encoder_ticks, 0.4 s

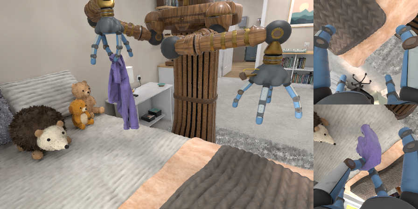R joints 28 107 -79 90 107 -100 -23, 689 -53 508, 0 0 -100, 3 100 0, 2, tips 0 -8 180, 116 0 177, 0 13 180, -115 0 177. L joints -13 86 85 111 -88 -97 -8, 518 594 299, 0 0 -100, 0 -100 0, 195, tips 0 110 179, 110 0 179, 0 -110 179, -110 0 179. Torso joints 367. Base. Camera 1304 660 618, -74 -56 -37, -59 81 -7
2366,3266,1147,3071,3265,908,1787,2,0,-8,180,116,0,177,0,13,180,-115,0,177,1901,3022,3011,3308,1051,949,1962,195,0,110,179,110,0,179,0,-110,179,-110,0,179,367,0,0,2048

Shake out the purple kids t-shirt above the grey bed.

2365,3266,1144,3069,3265,910,1819,0,0,25,155,116,0,177,0,-33,142,-115,0,177,1901,3022,3011,3308,1051,949,1962,195,0,110,179,110,0,179,0,-110,179,-110,0,179,367,0,0,2048
